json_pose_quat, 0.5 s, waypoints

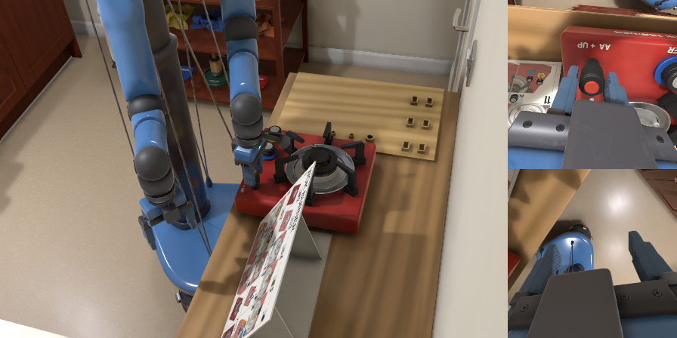R 403 -487 146, 4 -3 -100, -34 -94 2, 94. L 435 -209 117, 0 0 -100, -23 97 0, 38. Base. Camera 1166 -1031 1259, -46 52 -71, 80 60 -8
{"right": {"position": [0.403, -0.487, 0.146], "rotation": [0.014, 0.985, -0.172, 0.022], "gripper": 0.094}, "left": {"position": [0.435, -0.209, 0.117], "rotation": [0.002, 0.116, -0.993, 0.001], "gripper": 0.038}, "base": [0.000, 0.000, 0.000]}

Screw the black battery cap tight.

{"right": {"position": [0.402, -0.487, 0.146]}, "left": {"position": [0.434, -0.209, 0.117], "rotation": [0.001, 0.595, -0.804, 0.002]}}
